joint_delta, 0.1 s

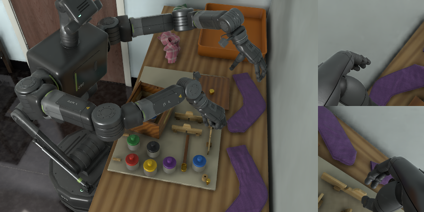R joints 106 -1 -92 65 67 -65 51, 630 120 91, 0 0 -100, 94 35 0, 22, tips 15 28 124, 24 65 126, 6 65 125, -10 41 66, -22 39 60. L joints 103 45 -63 74 67 -85 24, 661 324 220, 0 0 -100, -100 0 0, 96, tips 15 12 123, 21 -106 124, 4 -106 125, -13 -107 122, -28 -104 102. Torso joints 168. Camera 867 -646 1074, -35 56 -75, 85 53 0

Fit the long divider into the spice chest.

R495498498499493506504501t500500500i500500499m500500500r500500500l500500500 L499500500500500501500500
